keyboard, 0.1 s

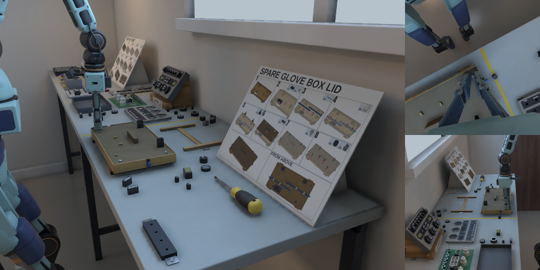R -366 365 1176, -6 100 3, -23 -5 97, 13. Base. Camera 422, 0 33 94, 100 1 0

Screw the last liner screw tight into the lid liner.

> x5
